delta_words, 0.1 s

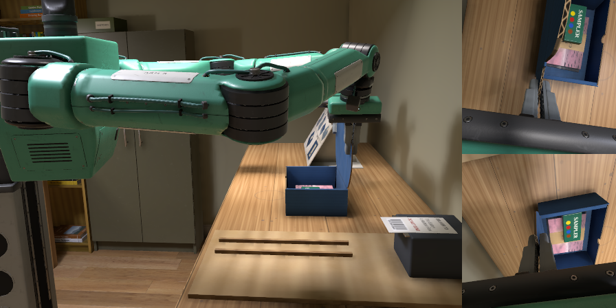R 274 215 1000, 2 97 23, -99 -1 13, 4. L 306 214 1270, -6 91 -42, -99 -1 13, 5. Base. Camera 392, -1 21 98, 100 3 0

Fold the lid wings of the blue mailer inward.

R up 1 tipaway 0 close 3 L up 1 tipaway 0 close 5 B500500500
